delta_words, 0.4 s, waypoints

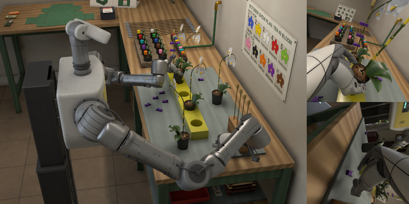R 300 1121 1356, 3 71 70, -100 0 5, 15, tips 16 29 122, 18 72 123, 7 47 81, -11 43 72. L 123 1032 1908, 72 62 32, 41 0 -91, 35, tips 13 -16 133, 17 -85 135, 7 -49 68, -11 -47 60. Base. Camera 1163, -1 54 84, 100 2 0

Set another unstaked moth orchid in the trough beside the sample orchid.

R right 0t500500500i499500500m500500500r500500500 L left 3 down 4 near 2 tipaway 2 ccw 2 tipright 7 close 15t500492499i500506500m500501501r500500500 B500500500
